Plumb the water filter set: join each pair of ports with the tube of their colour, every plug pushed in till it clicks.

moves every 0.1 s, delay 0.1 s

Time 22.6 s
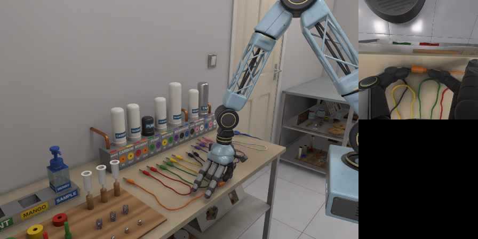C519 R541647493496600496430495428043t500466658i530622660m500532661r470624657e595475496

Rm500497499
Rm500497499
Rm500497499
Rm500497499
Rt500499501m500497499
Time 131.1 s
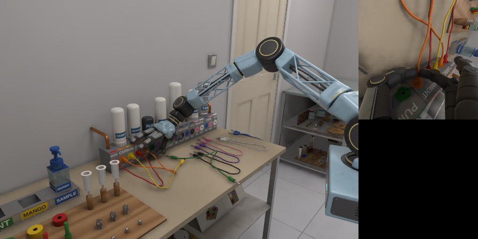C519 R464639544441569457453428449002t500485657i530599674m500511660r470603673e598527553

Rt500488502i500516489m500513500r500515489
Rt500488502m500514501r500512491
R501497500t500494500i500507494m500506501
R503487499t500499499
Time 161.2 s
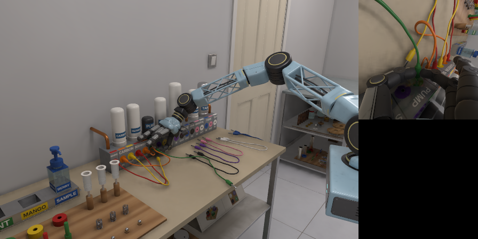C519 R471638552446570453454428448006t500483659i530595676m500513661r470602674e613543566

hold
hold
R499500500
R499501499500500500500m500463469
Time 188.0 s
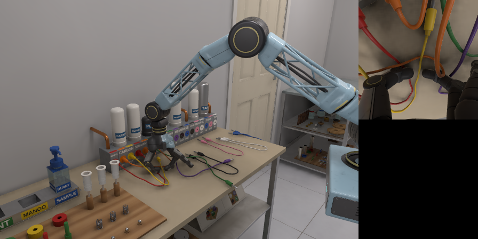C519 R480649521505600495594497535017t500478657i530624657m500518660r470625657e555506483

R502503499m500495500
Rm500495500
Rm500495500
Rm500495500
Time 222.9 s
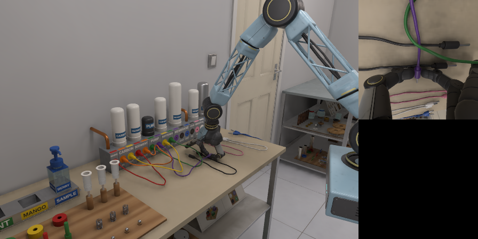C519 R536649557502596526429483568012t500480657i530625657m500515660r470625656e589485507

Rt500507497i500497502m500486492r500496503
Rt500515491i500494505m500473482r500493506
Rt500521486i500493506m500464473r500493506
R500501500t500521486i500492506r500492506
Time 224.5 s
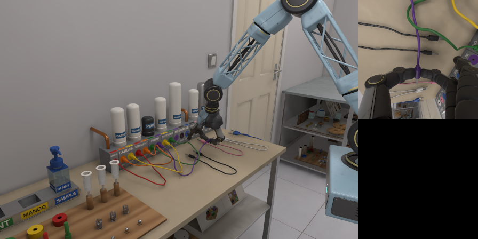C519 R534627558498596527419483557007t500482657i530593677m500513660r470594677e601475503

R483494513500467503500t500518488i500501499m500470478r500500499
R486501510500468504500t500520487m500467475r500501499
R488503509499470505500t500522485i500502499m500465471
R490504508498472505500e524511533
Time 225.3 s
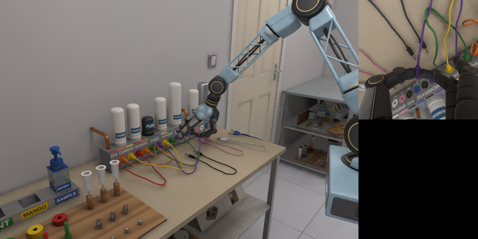C519 R522626566468594510407471476007t500482657i530593677m500513660r470594677e620481525

R489498508497476508500e533529543
R490501509495479510500e536537546
R489504510492483512500e536545548
R488506512491486514500e534551548
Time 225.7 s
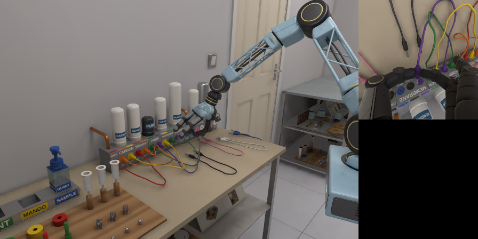C519 R517626569456590494424459450007t500482657i530593677m500513660r470594677e633492542

R487508513490488515500e530556545
R486514513489491514500e522559541
R485522514489493513500e513562537
R485526514490495511500e506560531
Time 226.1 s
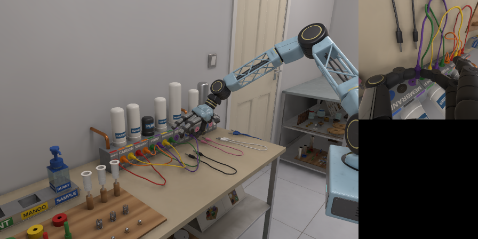C519 R511630574443578473442439446007t500482657i530593677m500513660r470594677e644513559

R486523513493497508500e502551523
R489517509495499505500t500520487m500467475r500499500e499536514
R495509504t500517489i500495502m500471479r500495502
R499503501500500501500t500514492i500493502m500476484r500493502
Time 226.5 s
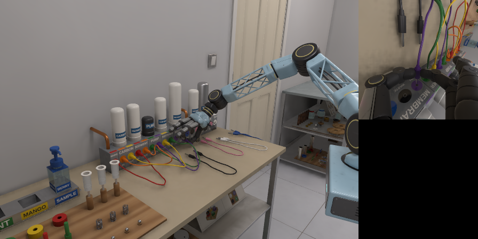C519 R505638578437568464451428451007t500482657i530593677m500513660r470593677e645534569

Rt500511494i500495502m500481488
Rt500510494i500501500m500482489r500501500
R499499500i500504499r500504499
R496497501499501500500i500504498r500505498
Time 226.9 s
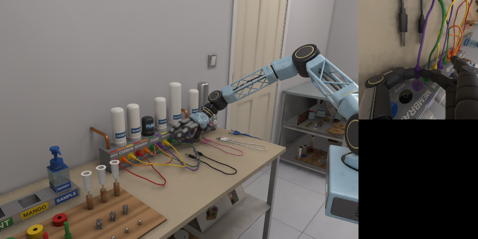C519 R505638578436568464451428450007t500482657i530590678m500513660r470590678e645535570

R494497503
R494499503500501500500
R496501503i500502499r500502499
R496501503
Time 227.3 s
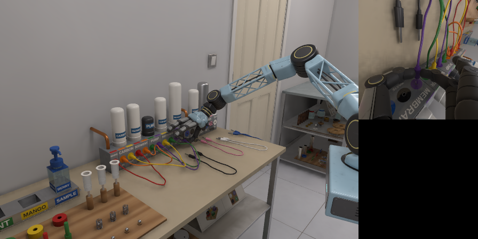C519 R503638579436568464451428451007t500482657i530592677m500513660r470593677e644535570

R496501503
R495500504
R494499506
R493499507501499500500
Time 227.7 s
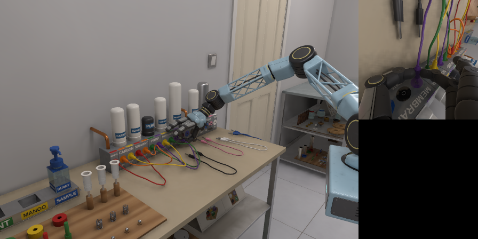C519 R501638581436568465451428451007t500482657i530593676m500513660r470594676e642536570

R494500506501499501500
R495500505t500513493i500501500m500479487
Rt500515491m500475483
R498499503t500518489m500472480
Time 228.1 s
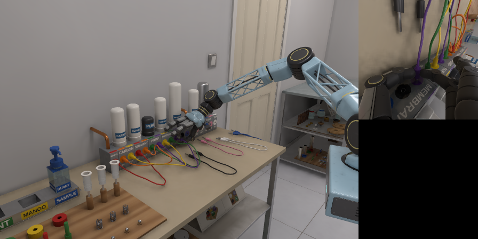C519 R499638583436568464452428450007t500482657i530594676m500513660r470594676e640538570

R497499503501499500500t500520488m500469477
R496499504t500522485m500466473
R495499505t500523485m500465472
R494499507500500501500
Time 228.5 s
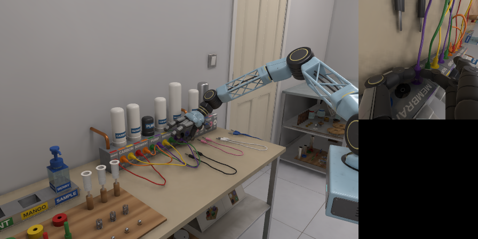C519 R499638583436568464452428449007t500482657i530595676m500512660r470594676e639538570

R492499508
R492500509
R493499507
R494499506
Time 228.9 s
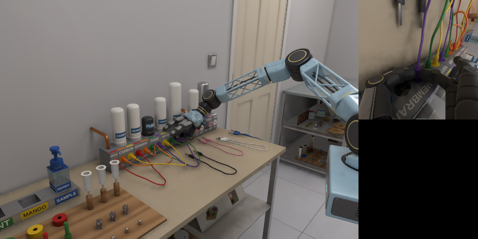C519 R497638585436568464453428449007t500482657i530595676m500513660r470594676e638540571

hold
R496499504500501500500
R497499503
hold
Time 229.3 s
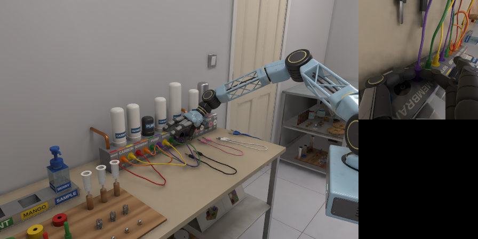C519 R497638585436567464454428448007t500482657i530595676m500513660r470594676e638541571

hold
R500498500
R501498499t500518489m500472480
R501499499t500506496m500489494
Rt500499500m500499500
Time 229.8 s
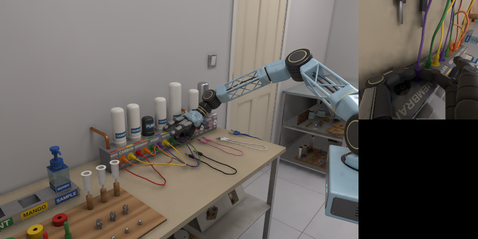C519 R497638585435567464454428448007t500482658i530595676m500512660r470594676e639540571

Rm500501500
Rt500499500
Rm500501499
R500498499t500497499m500502499
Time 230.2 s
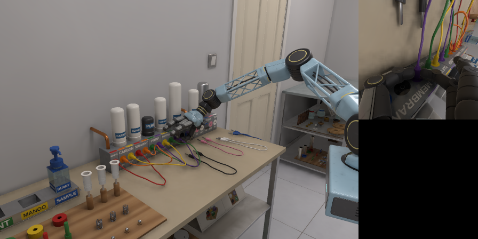C519 R498638585436568464453428448011t500480658i530595676m500514661r470594676e638540571

R502489499t500493499i500510495m500508499r500507497
R506478498500501499500t500491501i500517491m500510500r500516492
R512464497502500498500t500492500i500517490m500507500r500523486
R518457495505500496500t500497500i500516489r500519487
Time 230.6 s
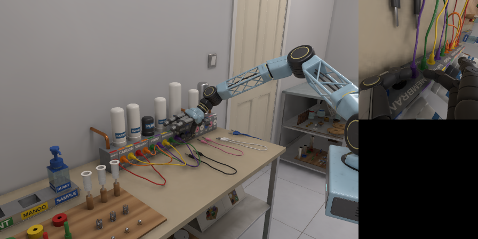C519 R499632584436568465452429449026t500473658i530607670m500522660r470605671e640536570

R523469490510500490500t500502500i500514490r500514489e505445476
R524487484515500485500i500510492r500508493e495443470
R524499479518500482500i500506495r500505496e486444465
R524505474519500481500t500502500e477445460
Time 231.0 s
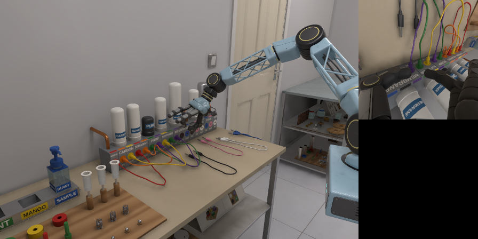C519 R509622580447582478443446438027t500473658i530622659m500524660r470622658e642515560

R524509469519500480500e468448456
R522512467517501482500e462452451
R522511468515501484500e462459451
R519510473512501487500e468470460
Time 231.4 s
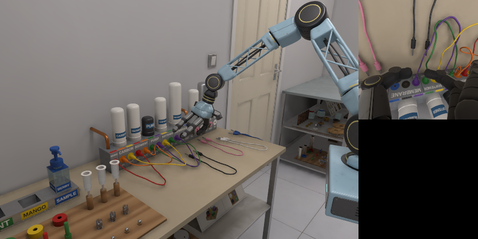C519 R520626568470595501432479430026t500474658i530625657m500524660r470624657e631493543

R515510479508501490500e474481470
R508508488504501494500e483491483
R503503495502500497500
hold
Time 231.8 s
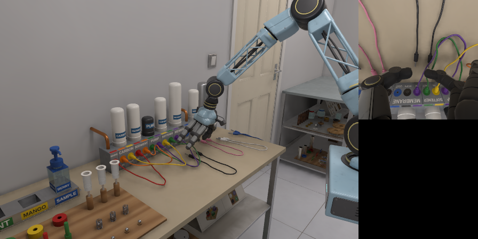C519 R525629560481598511430494429026t500474658i530625657m500524660r470624657e621484530

hold
R501507504498500502500
R502516507496501503500
R503527507497501503500
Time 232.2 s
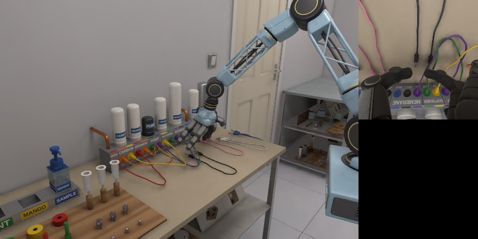C519 R526631561480598510430493429026t500474658i530625657m500524660r470624657e621485530

R501533503
R500533500
R500528500
R501519500
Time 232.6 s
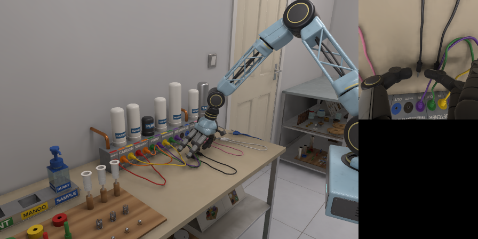C519 R526644563478597508430490430026t500474658i530625657m500524660r470624657e618491536

R500510499500500500500
hold
R501503501m500499500
R503503502
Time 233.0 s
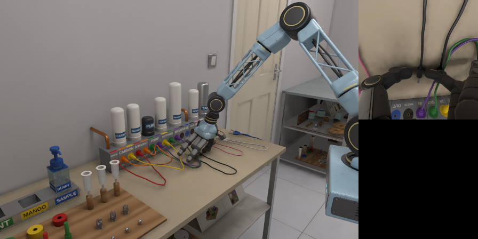C519 R526648563478597507430489430027t500474658i530625657m500524660r470624657e615494538

R505503505501500498500t500501500
R507505506503500497500t500504500m500495500
R505505506504500497500
R503503503t500503500m500501500
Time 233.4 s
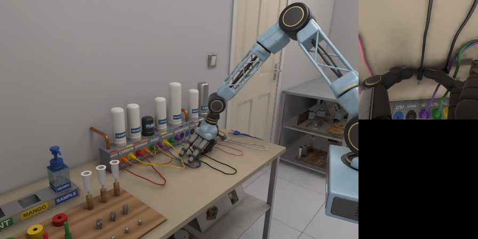C519 R528649565480598510429492430021t500477657i530625657m500522660r470625657e615494538

R502502501501500499500t500502501
R501502500500500499500
Rt500501501
Rt500502501
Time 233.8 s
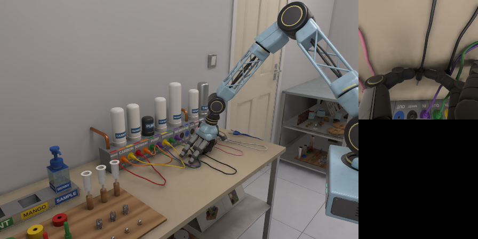C519 R529650565482598511429495429019t500481657i530625657m500523660r470625657e612493536

hold
Rt500502501
Rt500502501
hold
Rt500502501
hold
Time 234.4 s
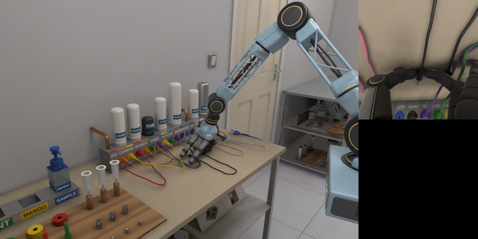C519 R529650565482598511429495429016t500484657i530625657m500523660r470625657e612493536

hold
R500501499t500501501
R500500499t500501501
Rt500502501
hold
Rt500502501
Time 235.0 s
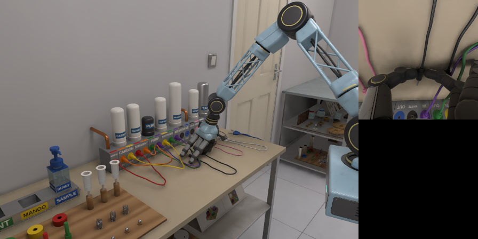C519 R529650565482598511429495429014t500486657i530625657m500523660r470625657e613493536

Rt500501499i500499501m500494498r500499501
Rt500509493i500495504m500479489r500494505
Rt500517487i500493506m500467479r500493506
Rt500520485i500492506m500466476r500492506
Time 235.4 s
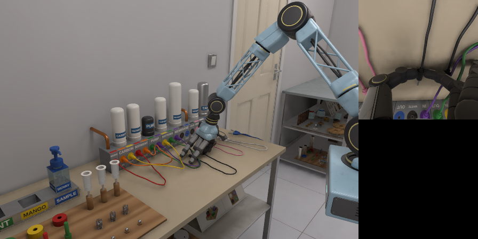C519 R529650565482598511429495429009t500488657i530623658m500520659r470623658e613493536

Rt500519487i500492506m500469480r500492506
Rt500517489i500492506m500473484r500492506
R500500501t500518488i500492506m500472483r500492505
Rt500520486m500469479r500492505
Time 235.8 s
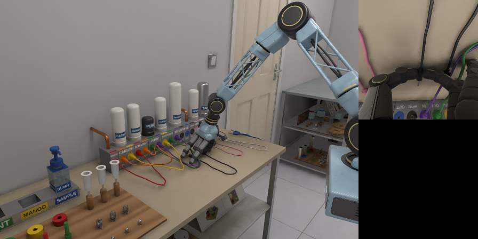C519 R529649565481598510429494429007t500488657i530618663m500519658r470613666e613494536

Rt500521485i500492506m500467478r500492505
Ri500492505r500492505e488495489
Ri500492505r500492504e482492482
R500501500m500466477r500492504e480492480
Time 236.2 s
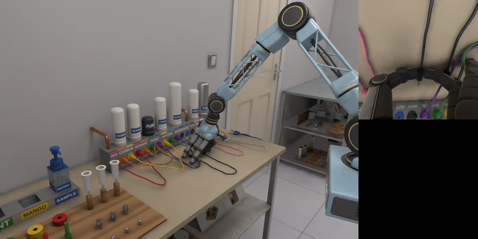C519 R529649565481598510429493429007t500488657i530616664m500519658r470603672e612493536

Ri500492505r500494503e481493481
Re480493481
Re480494482
Re481495482
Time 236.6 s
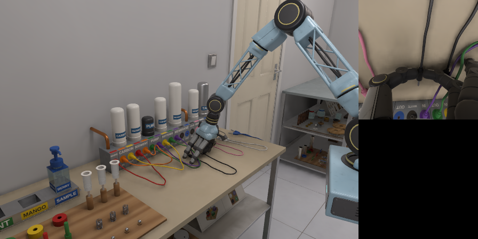C519 R529649565481598509429493430007t500488657i530614665m500519658r470597676e607490530

Re481495481
Re481496481
Re481496482
R501502500i500492505e482497482
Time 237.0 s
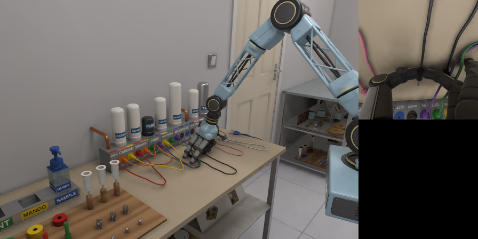C519 R529649565480598509429493430007t500488657i530614665m500519658r470596676e602489524

Re482498482
Re482498482
Re481498482
R501492500
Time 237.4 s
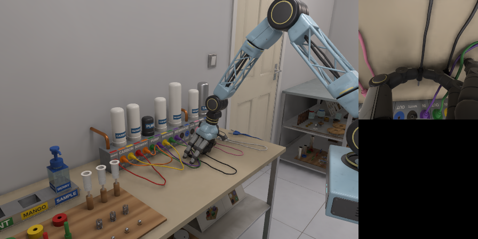C519 R529649565480598509429492430007t500488657i530613666m500519658r470596676e597488520

R502472499e501483475
R504450497i500492505m500467478r500498500e514471467
R507434491t500518488i500492505m500471483r500497501e526463463
R514431486t500519486i500492504m500469480r500499501
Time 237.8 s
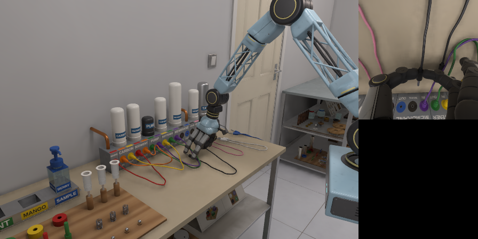C519 R529638564481598511429494430007t500488657i530606670m500519658r470594676e599481511

R522439478500499499500t500521485i500491504m500466477
R527447472r500501500
R527447472
R525442474
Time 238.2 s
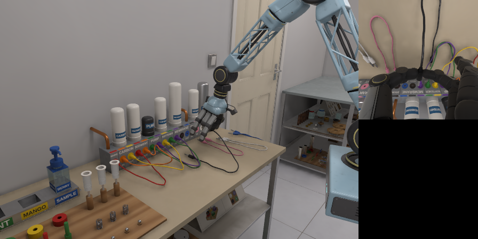C519 R538613556481598511430495429007t500488657i530595676m500519658r470594677e614465494

R522439476
R522437477
R521435479500500500500
R520431480501500500500
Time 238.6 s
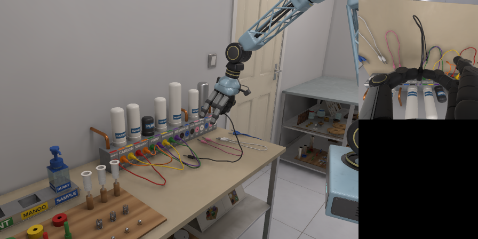C519 R547587546481597511430495429007t500488657i530594676m500519658r470594677e632455474

R518427482501500501500
R516424484502500502500
R514422485503500502500
R510422485503500502500
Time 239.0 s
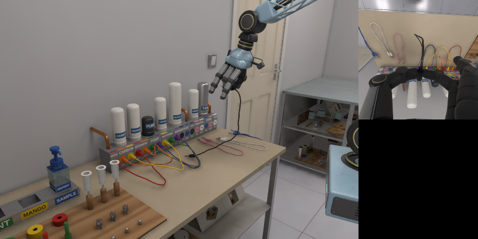C519 R555557538478597514430495429007t500488657i530594676m500519658r470594677e650452454

R505425485502500502500
R494433485501500502500
R483442484
R474459483
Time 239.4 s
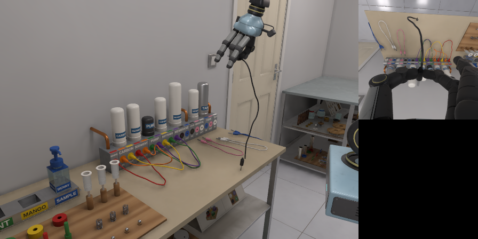C519 R557526531474595518431495428007t500488657i530594676m500519658r470594677e660452442

R471474483
R469488483
R469499483
R469509483
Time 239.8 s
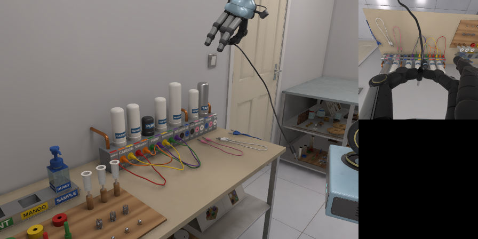C519 R545514524475595518430495428007t500488657i530594676m500519658r470594677e657452445

R470516483t500519487i500498501m500470481r500499500
R470522483t500516489i500497502m500474485r500498500
R470527483t500515490i500498501m500475486
R473532489t500518488i500501500m500472483r500501500
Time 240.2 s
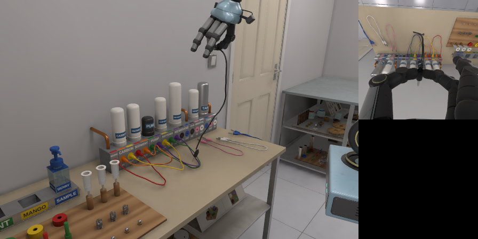C519 R532520517475595518430495428007t500488657i530593677m500519658r470593677e651452450

R477533499t500520486m500469480
R485530521499499502500t500522484m500466476
R493527541497499503500
R500525559496500504500r500500499
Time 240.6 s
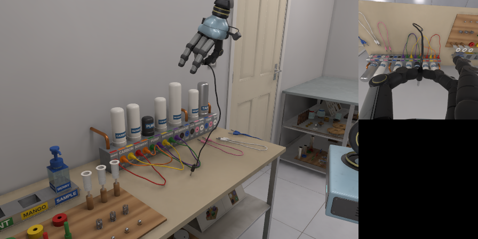C519 R522533517474595517431495428007t500488657i530594677m500519658r470594677e644452456

R503526567496500504500
R504533566495499505500t500519486m500469480
R504542561493499506500t500521484m500466476r500501500
R503551554492499508500
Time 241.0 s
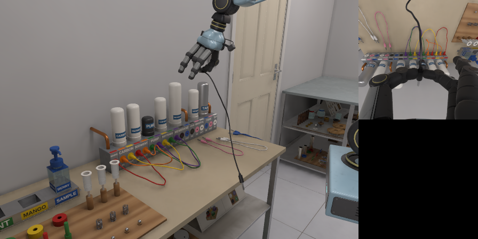C519 R523545543469595511432486428007t500488657i530594677m500519658r470594676e635454469

R503557547491499509500
R503562539489499509500e488518555
R503565533488498510500
R502566525488498510500
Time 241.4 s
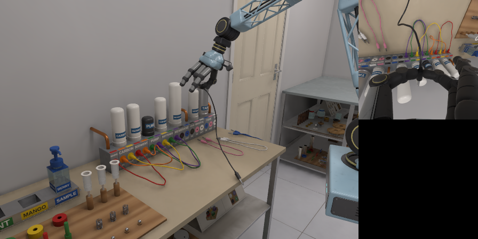C519 R523568562459591497435469431007t500488657i530594677m500519658r470594676e627460490

R501565517489498510500
R500562511489499510500
R499560511490499509500
R497557511490499508500
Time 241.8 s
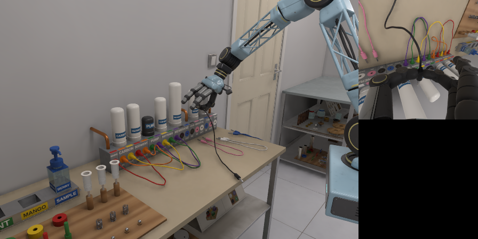C519 R523595571447583481443449436007t500488657i530594677m500519658r470594676e625472515

R494554512491499507500
R492552514493499507500e497545549
R489551517494499506500
R485550519494499505500
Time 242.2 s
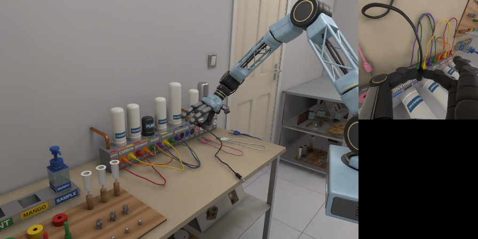C519 R521618576440574470450436442007t500488657i530594677m500519658r470594676e625490538

R484545520495499504500t500519486m500469480
R485535518497500503500t500521484m500466476
R488521512499500502500
R494509506
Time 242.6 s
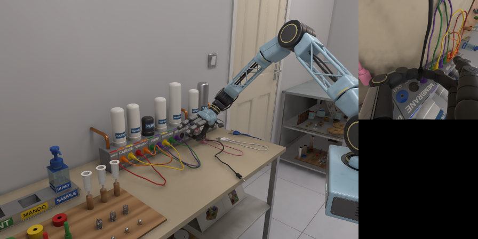C519 R515637584437568463454429447007t500488657i530594677m500519658r470594676e621510553

Rt500521485m500467478
R500499499500501500500t500518488i500497501m500471482r500496501
Rt500515490i500493503m500476486r500493503
Rt500512493m500480490r500493503
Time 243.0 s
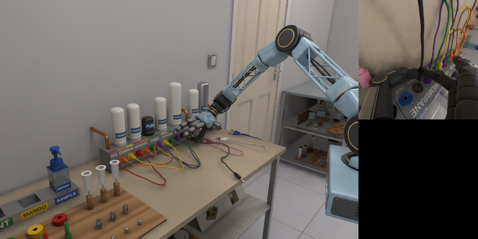C519 R513639586436567463455428447007t500488657i530593677m500519658r470593677e620514555

Rt500510494i500498501m500484492r500498501
R500500501i500502499r500503499
R498500503i500504498r500505498
R495500505500501500500
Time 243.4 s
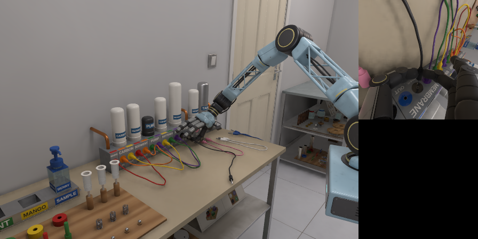C519 R513639586436567463455428447008t500488658i530589679m500519659r470589679e620514555

R494501504i500503498r500503499
R495501503
R496500503
R496500503
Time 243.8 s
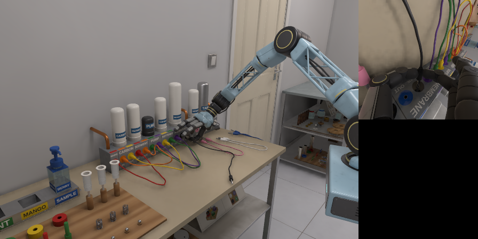C519 R511640587436567464454428448008t500488658i530593677m500519659r470594677e619515555

R495500504
R494500506
R494500507
R493500506t500511492i500501500m500482490r500501499
